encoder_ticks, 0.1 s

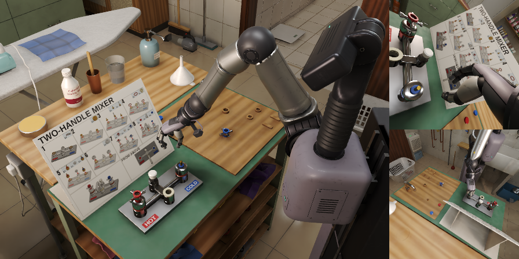R joints 152 2 -20 125 -63 20 51, 464 -247 134, 0 0 -100, 100 2 0, 31, tips 12 18 104, 20 61 105, 6 61 106, -8 34 55. Torso joints 749. Base. Camera 302 625 1000, 7 -74 -67, -100 -9 -1
3773,2072,1819,3474,1327,2281,2623,31,12,18,104,20,61,105,6,61,106,-8,34,55,749,0,0,2048

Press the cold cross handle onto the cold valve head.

3807,2130,1698,3517,1281,2323,2584,31,13,17,104,20,60,105,6,61,106,-8,34,55,749,0,0,2048
